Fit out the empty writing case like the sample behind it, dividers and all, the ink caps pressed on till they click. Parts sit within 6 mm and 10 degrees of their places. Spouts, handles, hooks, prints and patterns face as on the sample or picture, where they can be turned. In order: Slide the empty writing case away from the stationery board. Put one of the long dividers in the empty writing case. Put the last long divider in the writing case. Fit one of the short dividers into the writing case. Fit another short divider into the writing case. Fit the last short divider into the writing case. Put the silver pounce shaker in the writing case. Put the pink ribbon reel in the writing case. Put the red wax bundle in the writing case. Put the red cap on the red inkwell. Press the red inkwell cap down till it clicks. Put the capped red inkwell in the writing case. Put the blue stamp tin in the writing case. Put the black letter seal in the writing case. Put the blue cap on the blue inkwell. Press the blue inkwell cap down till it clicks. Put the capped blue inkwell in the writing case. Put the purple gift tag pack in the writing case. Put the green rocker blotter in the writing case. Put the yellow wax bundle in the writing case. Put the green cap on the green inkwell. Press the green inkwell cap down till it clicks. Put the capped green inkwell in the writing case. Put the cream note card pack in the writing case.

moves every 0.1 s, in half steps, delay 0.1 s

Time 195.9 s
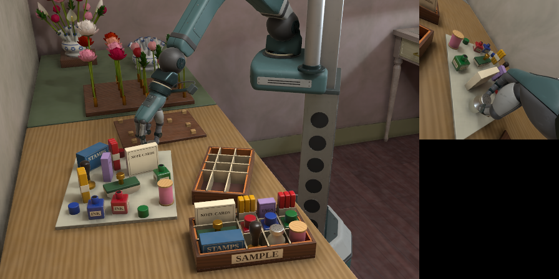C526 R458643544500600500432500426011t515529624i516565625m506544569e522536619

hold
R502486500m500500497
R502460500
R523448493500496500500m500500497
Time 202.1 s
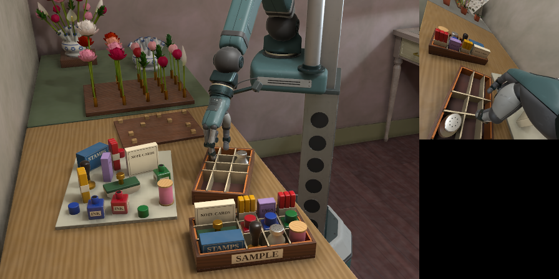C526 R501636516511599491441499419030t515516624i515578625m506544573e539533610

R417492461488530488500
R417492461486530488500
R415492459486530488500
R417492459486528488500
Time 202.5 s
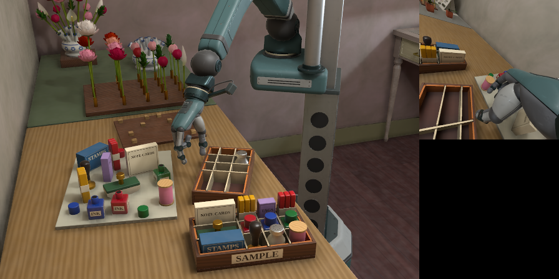C526 R484634507517596479424499434030t515516624i515578625m506543574e531543606

R422494464485526490500
R436496470487522492500
R455504479491516495500
R473512488494508497500
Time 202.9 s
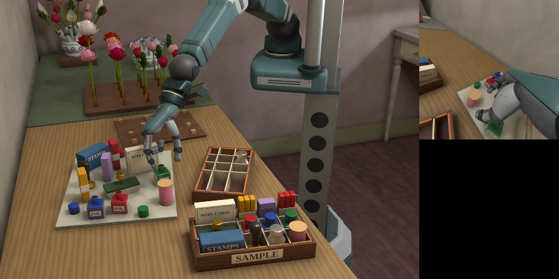C526 R469633499520592467414500449030t515516624i515578625m506543574e525554603

R486512496496504499500
hold
R500500502500500500500
hold
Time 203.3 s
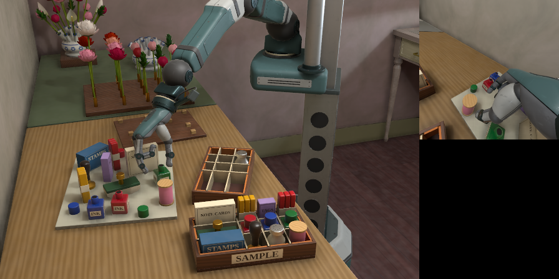C526 R467635497520591464413500452030t515516624i515578625m506543574e524556602

hold
R511510481500498500500
R522520463500494500500
R524528461500494500500
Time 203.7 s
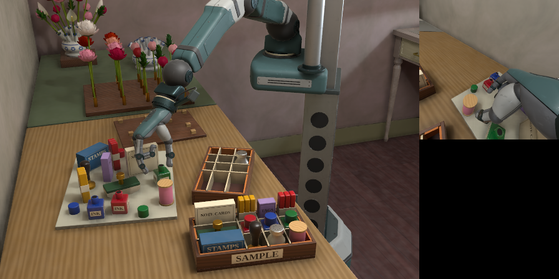C526 R468636495520591465413500450030t515516624i515578625m506543574e525560600

R518530472500496500500
R510528485
R505524495
R502514500
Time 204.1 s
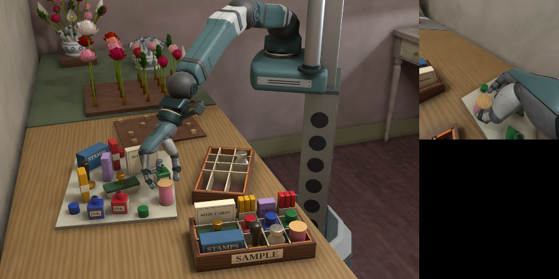C526 R472643490521591466415501448030t515516624i515578625m506543574e525566597

R500504500
hold
Rt500505500i500495500
hold
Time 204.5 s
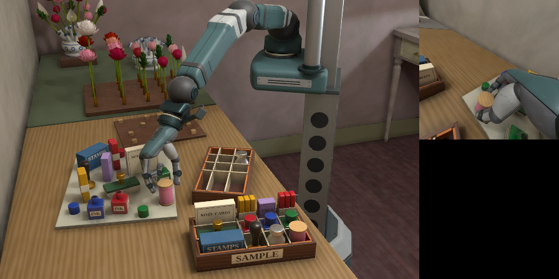C526 R472644490521591466415501448030t515516624i515578625m506543574e525567597

Rt500505500i500495500
Rt500504500i500495500
Rt500504500
Rt500504500i500496500
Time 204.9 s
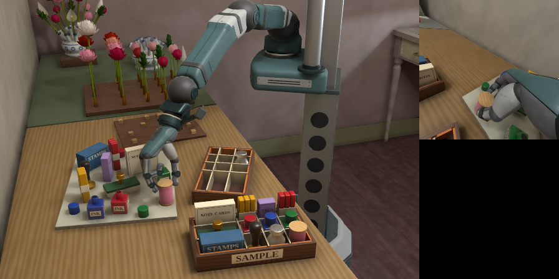C526 R472644490521591466415500448021t515521624i515571625m506543574e525567597

Rt500504500i500496500
Rt500504500i500495500
Rt500502499i500497499m500500499
Rt501506498i501494498m500500497
Rt501510498i502490498
